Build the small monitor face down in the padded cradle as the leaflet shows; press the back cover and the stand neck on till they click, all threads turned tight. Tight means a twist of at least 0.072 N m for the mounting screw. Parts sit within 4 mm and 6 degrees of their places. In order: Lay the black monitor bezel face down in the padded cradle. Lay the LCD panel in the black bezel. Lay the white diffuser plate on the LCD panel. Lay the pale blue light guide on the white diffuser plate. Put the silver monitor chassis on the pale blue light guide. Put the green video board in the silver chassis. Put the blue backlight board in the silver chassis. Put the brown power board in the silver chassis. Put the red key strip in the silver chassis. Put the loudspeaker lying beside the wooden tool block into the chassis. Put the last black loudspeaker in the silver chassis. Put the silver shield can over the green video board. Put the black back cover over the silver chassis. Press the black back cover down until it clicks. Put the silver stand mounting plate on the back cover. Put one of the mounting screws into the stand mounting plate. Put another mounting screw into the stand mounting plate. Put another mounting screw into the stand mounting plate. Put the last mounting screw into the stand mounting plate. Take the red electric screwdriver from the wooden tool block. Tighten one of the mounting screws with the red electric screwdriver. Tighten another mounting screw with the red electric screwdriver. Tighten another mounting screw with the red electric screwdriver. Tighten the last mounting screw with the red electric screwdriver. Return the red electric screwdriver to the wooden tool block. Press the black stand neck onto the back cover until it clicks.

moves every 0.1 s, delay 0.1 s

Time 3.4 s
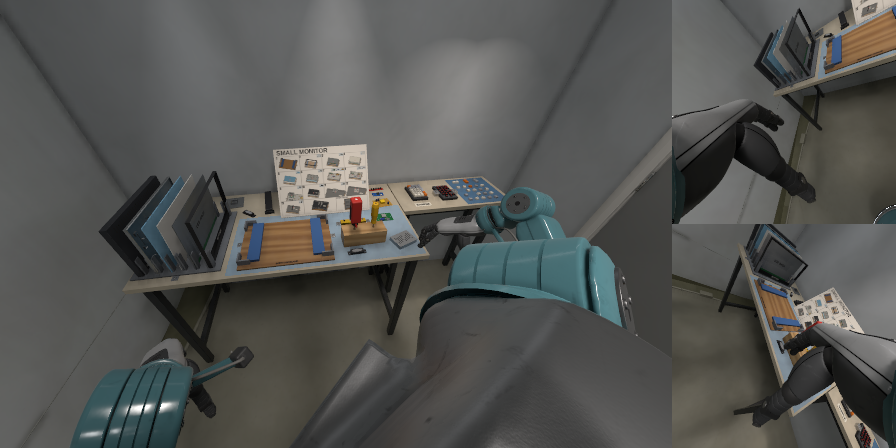C541 R573618357500600500423500564096t515488623i521606624m504606625e594597279 L442615281500600500576500435096t515512623i521394624m504394625e446612210 E451540

hold
R497500499500499500500t500506501i500494501m500494500 L495499499501501500500e492499497
R491501498500497500500t500511501i500489501m500488500 L487498497501503501500e480497493
R480503495500493500500t500511501i500488501m500488500 L472496493502508502500e469496484
R468505493500488500500t500512500i500488500m500488500 L456494490504512503500e460495472
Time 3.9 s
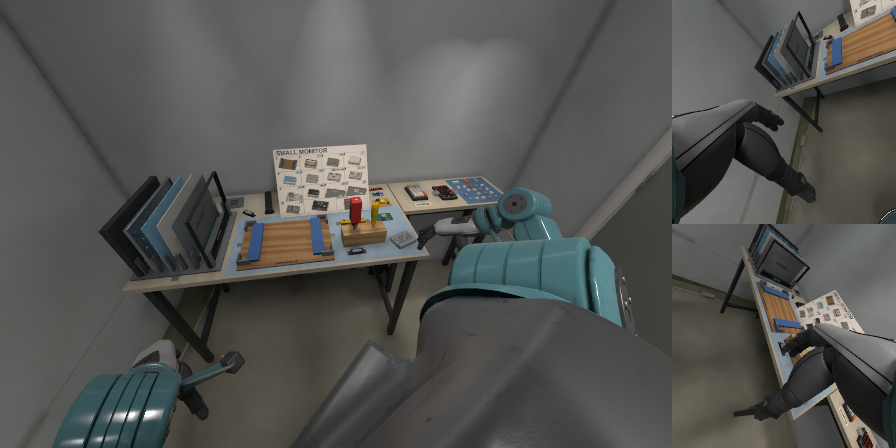C541 R570619356500600500422500562086t515496624i521597626m504598625e594597279 L439614280499600501574502433096t515512623i521394624m504394625e443612209 E451540

R455506490500483500500t500512500i500489500m500488500 L444492487505515503500e449489461
R445507488500480500500t500512500i500489500m500488500 L438490485506517504500e450485454
R440508487500478500500t500513500i500489500m500488500 L437490485506518504500e459483453
R439508486500477500500t500511500i500489500m500488500 L441491486505517504500e469483456
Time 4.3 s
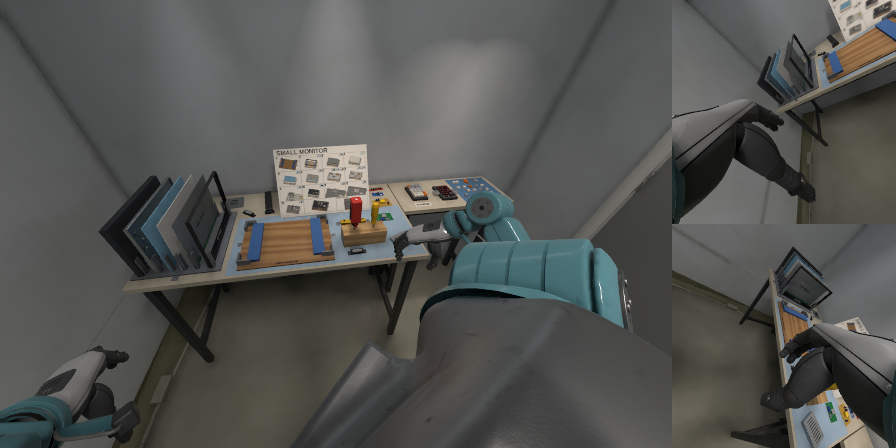C541 R551621352500600500409500540059t515510624i521583626m504584625e592599281 L415611275495599509557511418096t515512623i521394624m504394625e424608194 E451540

R439508486500477501500t500510500i500488500m500488500 L453492489505513503500e478484466
R439509486499477501500t500509500i500487500m500488500 L468495493504508502500
R439509487499477501500t500509500i500488500m500488500 L483498496502504501500
R438508487500478501500t500510500i500494500m500495500 L493499499
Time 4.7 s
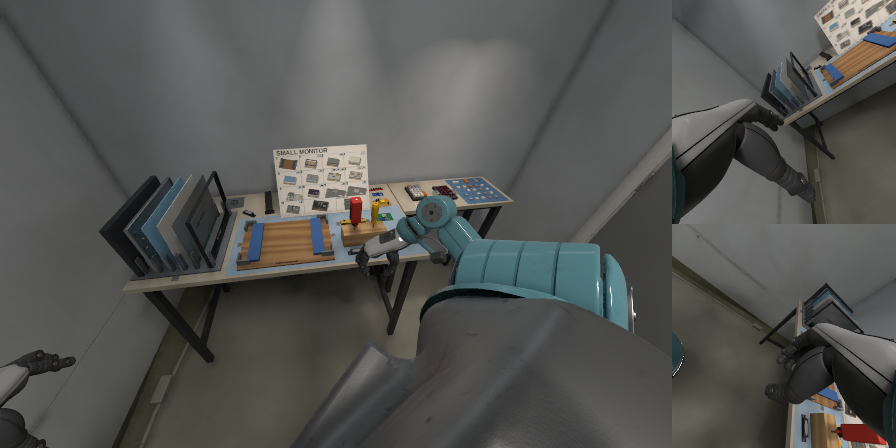C541 R525625346501600500400501508032t515522624i521568626m504569626e587601291 L397608271493598516542517411096t515512623i521394624m504394625e414601180 E451540

R438508487500478501500t500506500m500498500e473505536
R439508486500477501500t501509498i500492498m500496499e466506536 L500500500
R444508488500479501500t500501500i500498500m500497500e464505532
R452506490500482501500t500506498i500495498m500497499e465504526
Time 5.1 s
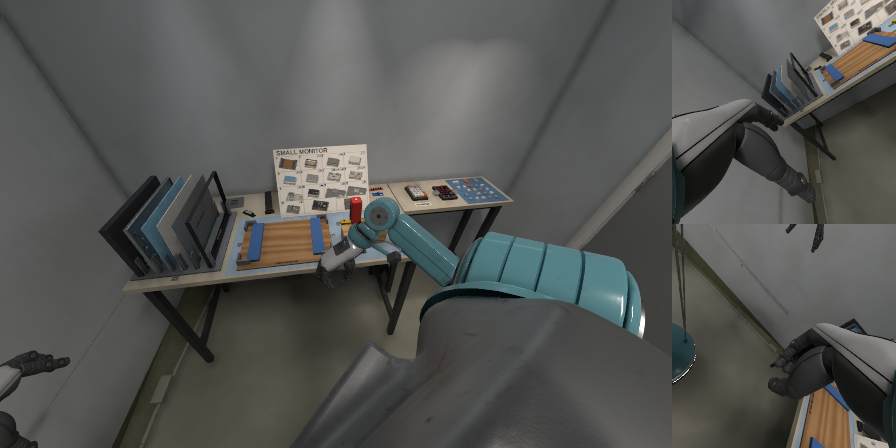C541 R499628340501600500403501475016t516531624i521561625m504563625e576602306 L397608271493598516541518411096t515512623i521394624m504394625e413601179 E451540

R464504492500487501500t501516495i499491497m500495498
R476503495500492501500t500502500i500499500m500499500
R488502497500496501500t501506498i500497499m500497499
R495501499t499490503i501508502m500503501
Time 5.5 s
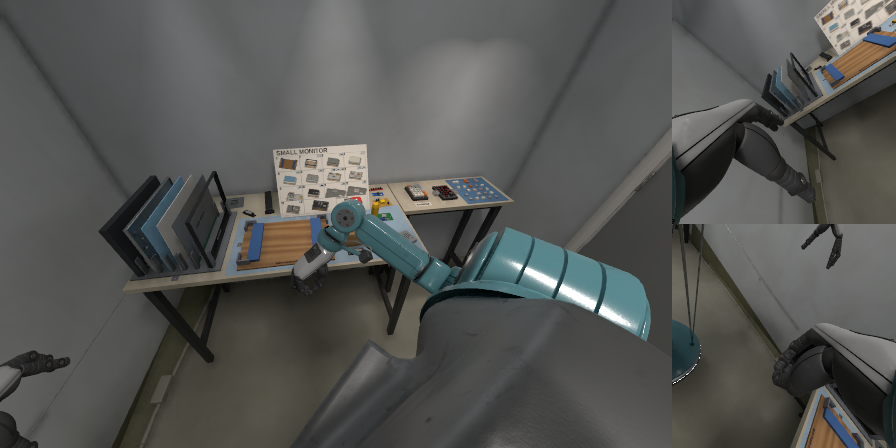C541 R486630337500600500409500459003t516539622i521556624m504560624e564604314 L397608271493598516541517411096t515512623i521394624m504394625e413601179 E451540

R499500500t499493502
R500500501500500500500m500503501
Ri500502501
R500500500 B503500498
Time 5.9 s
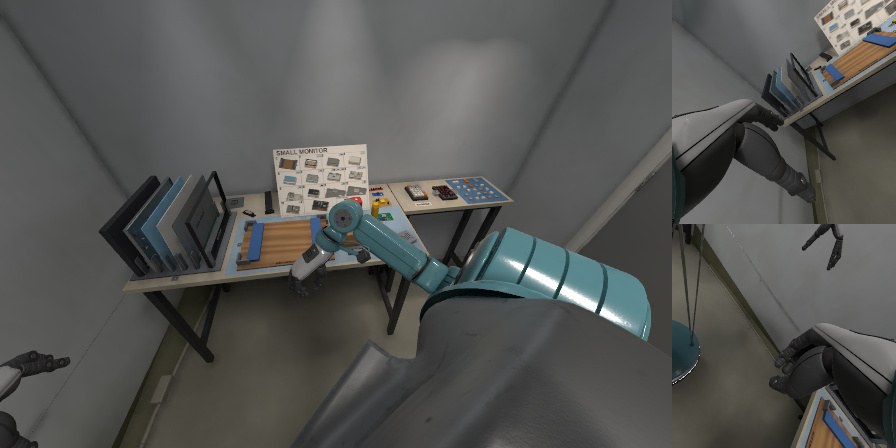C541 R485630337500600500409500459015t515532624i521562625m504562625e563604315 L397608271493598516541518411096t515512623i521394624m504394625e413601179 E451540

B512500494
B524500488
B536500482
B546499477
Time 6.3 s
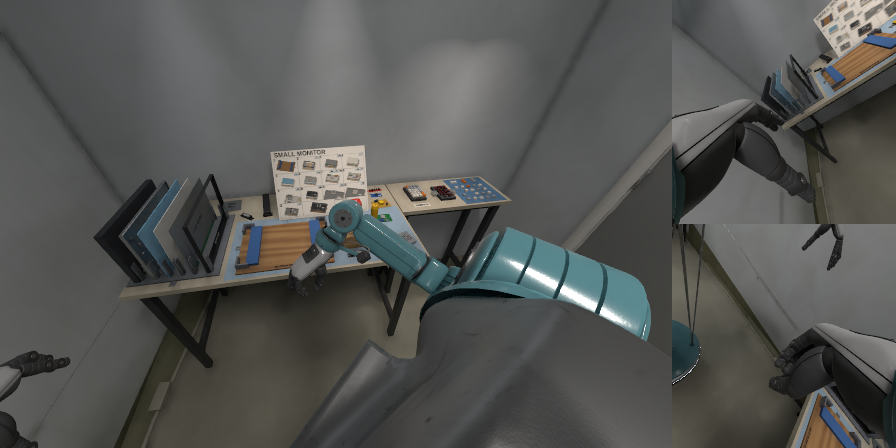C541 R485630337500600500409500459016t515531624i521563626m504562625e563604314 L396608271492598516541518411096t515512623i521394624m504394625e414601177 E451540

B554499473
B560499469
B564499467
B565498467
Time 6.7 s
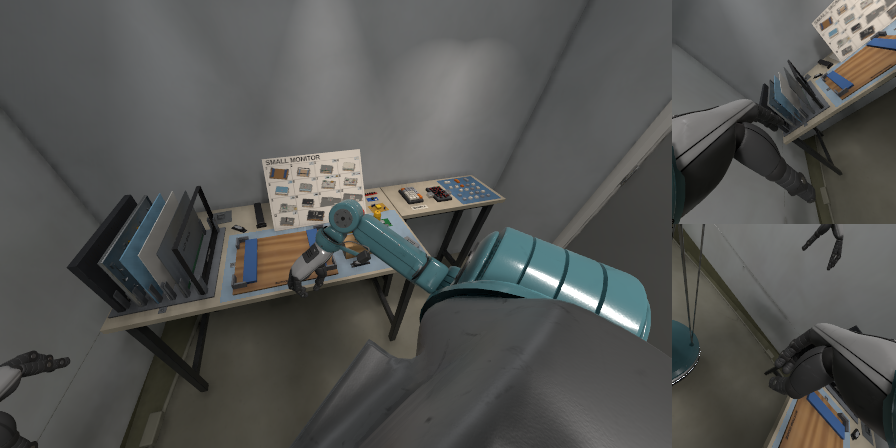C541 R485630337500600500409500459016t515531624i521562626m504562625e565604313 L397608271493598516541518411096t515512623i521394624m504394625e416601175 E451540

B564498468
B560499469
B554499472
B547499476
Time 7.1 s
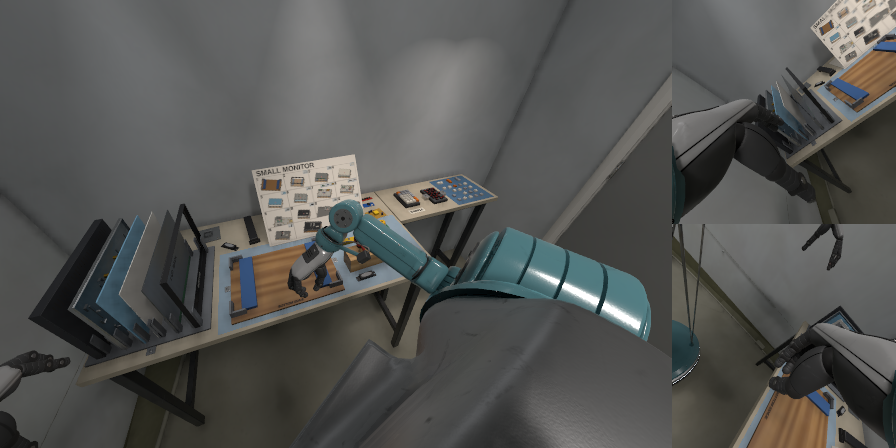C541 R485630336500600500409500459016t515531624i521562626m504562625e565604313 L397608271493598516541517411096t515512623i521394624m504394625e416601175 E451540

B538499480
B528500486
B516500492
B507501496
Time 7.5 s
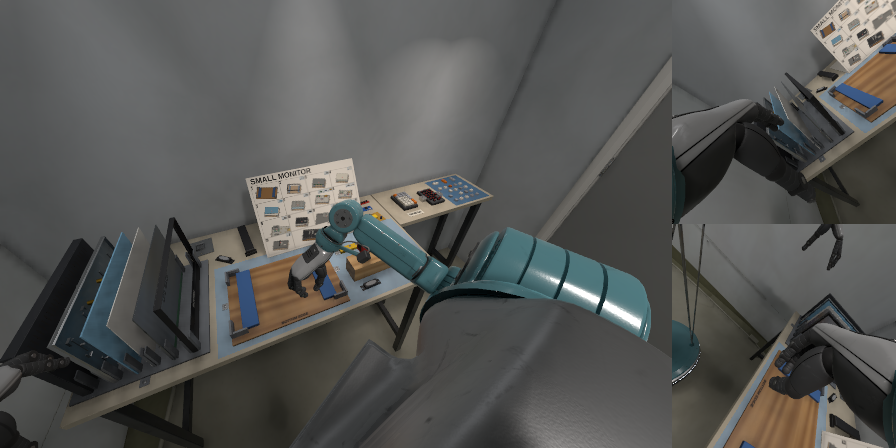C541 R485631336500600500409500459016t515531624i521562626m504562625e564604314 L397608271493599516541517411096t515512623i521394624m504394625e414601177 E451540

B508502495
B518505490
B531508484
B542511478
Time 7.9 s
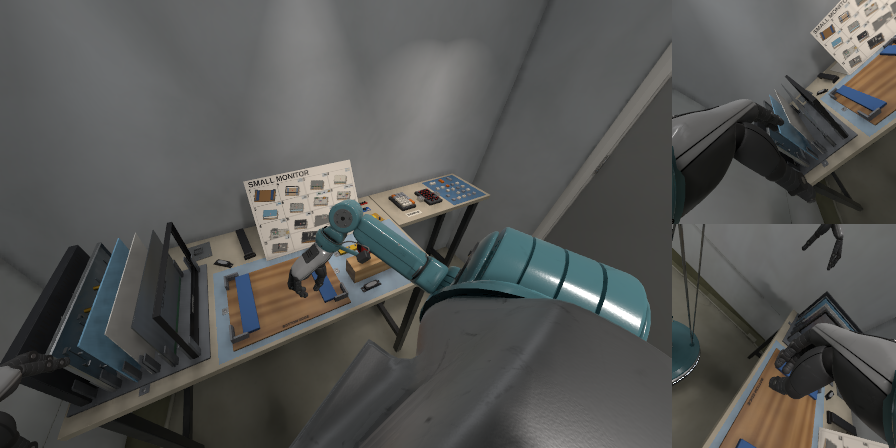C541 R485630337500600500409500459016t515531624i521562626m504562625e563604315 L396607271492598516541518411096t515512623i521394624m504394625e414601178 E451540

B551513474
B557515470
B561515468
B563515467
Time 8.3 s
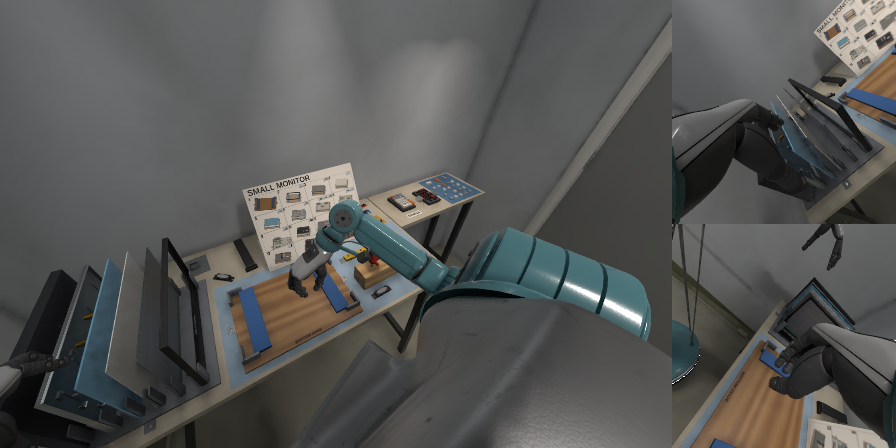C541 R485630337500600500409500459016t515531624i521562626m504562625e565604314 L396608271493598516541518411096t515512623i521394624m504394625e417601176 E451540

B563515467
B560515468
B555514470
B548513474
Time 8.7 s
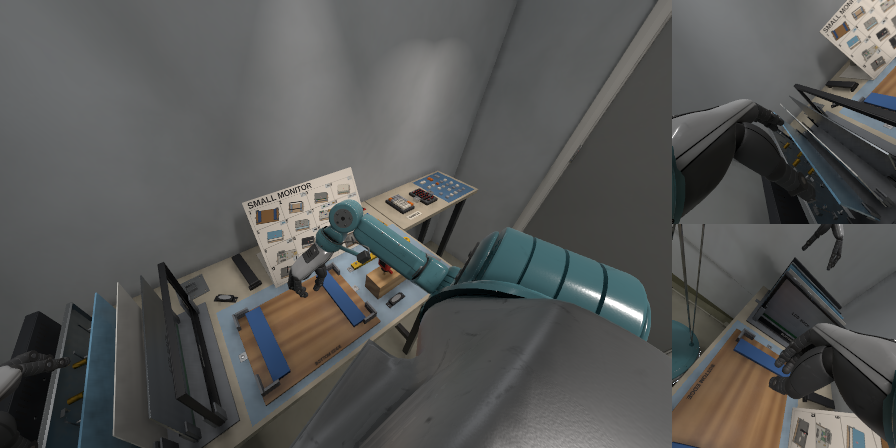C541 R485630337500600500409500459016t515531624i521562626m504562625e565604314 L397608271493598516541517411096t515512623i521394624m504394625e417601176 E451540

B539510479
B530508484
B519505490
hold
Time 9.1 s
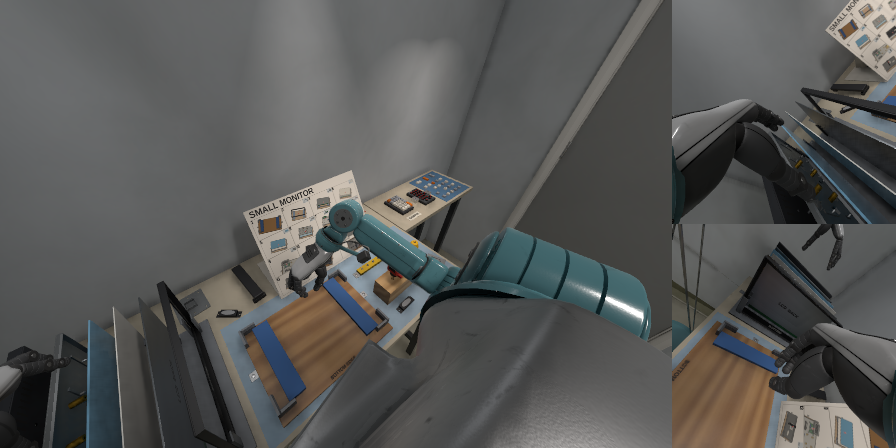C541 R485630336500600500409500459016t515531624i521562626m504562625e564604314 L397608271493599516541517411096t515512623i521394624m504394625e415601177 E451540

hold
hold
hold
hold
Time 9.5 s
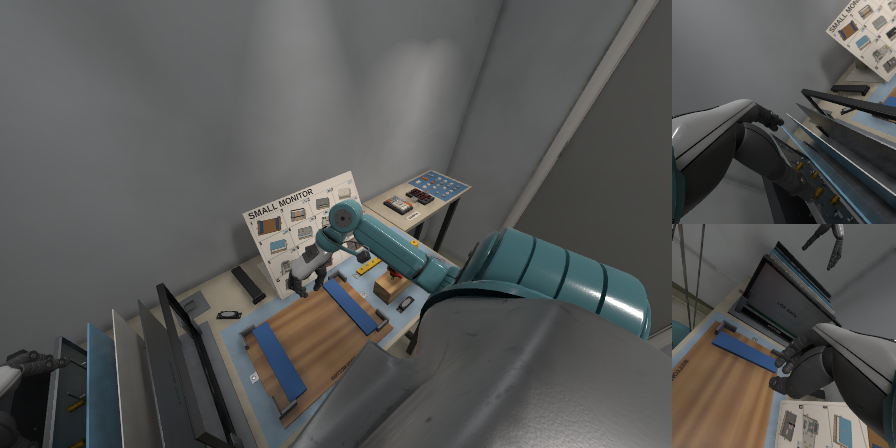C541 R485630337500600500409500459016t515531624i521562626m504562625e563604315 L396608271493598516541518411096t515512623i521394624m504394625e412601179 E451540

hold
hold
hold
hold
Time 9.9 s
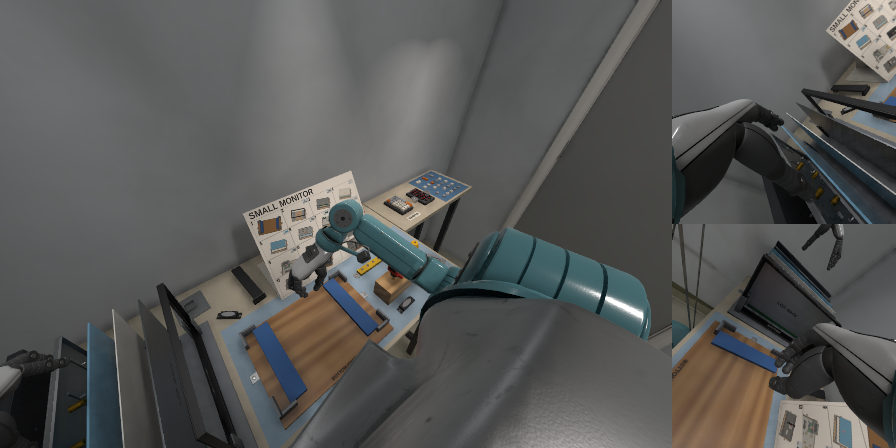C541 R485630337500600500409500459016t515531624i521562626m504562625e563604315 L397608271493598516541518411096t515512623i521394624m504394625e413601179 E451540

hold
E509504
E533514
E565528
